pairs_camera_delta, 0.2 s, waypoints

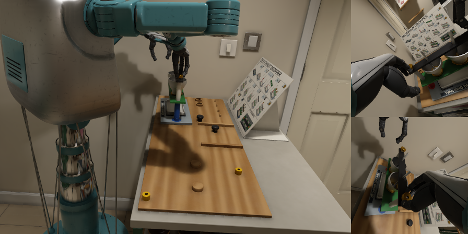R 16 -178 1139, -6 91 41, 48 -33 81, 22, tips 15 27 124, 21 64 125, 4 63 126. L -70 -291 1339, 10 91 41, -96 19 -18, 46, tips 15 -16 124, 21 -77 125, 4 -78 125. Base. Camera 532, 7 -91 -41

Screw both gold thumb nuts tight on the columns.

R: position x=+0 y=+0 z=+0 rotation rx=+0.0 ry=-0.1 rz=+0.0 grip=-16 thumb thumb_x=+0 thumb_y=+14 thumb_z=-4 index index_x=-1 index_y=-8 index_z=-2 middle middle_x=+1 middle_y=-6 middle_z=-2 | L: position x=+37 y=-16 z=+1 rotation rx=+0.0 ry=-9.0 rz=+0.4 grip=+1 thumb thumb_x=+0 thumb_y=+0 thumb_z=+0 index index_x=+0 index_y=-1 index_z=+0 middle middle_x=+0 middle_y=-1 middle_z=+0 | base forward=+0 left=+0 turn_left=+0.0
